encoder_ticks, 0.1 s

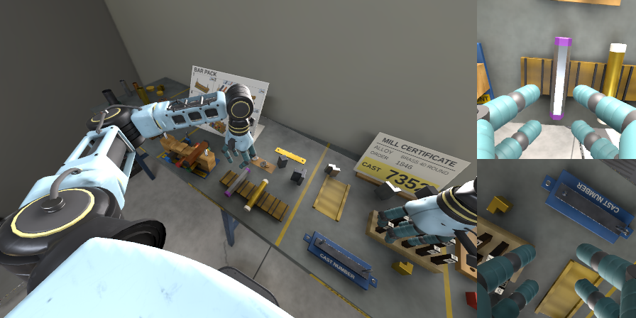R joints 91 66 -86 122 93 -94 -57, 401 -239 181, 0 0 -100, -40 91 0, 35, tips 18 -26 131, 19 25 131, -19 25 131, -19 -25 131. L joints 72 55 -70 113 82 -99 142, 440 213 148, 0 0 -100, -6 -100 0, 28, tips 19 22 131, 19 -22 131, -19 -22 131, -19 22 131. Torso joints 734. Base. Head 29 50. Camera 121 37 580, 56 31 -76, 48 -88 0
3088,2800,1072,3440,3108,973,1394,35,18,-26,131,19,25,131,-19,25,131,-19,-25,131,2870,2671,1252,3330,2986,922,3665,28,19,22,131,19,-22,131,-19,-22,131,-19,22,131,734,0,0,2048,2377,2613

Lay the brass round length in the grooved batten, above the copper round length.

3088,2801,1073,3440,3109,973,1394,34,18,-26,131,19,25,131,-19,25,131,-19,-25,130,2879,2543,1212,3298,2956,929,3741,28,19,22,131,19,-22,131,-19,-21,131,-19,22,131,733,0,0,2048,2377,2613
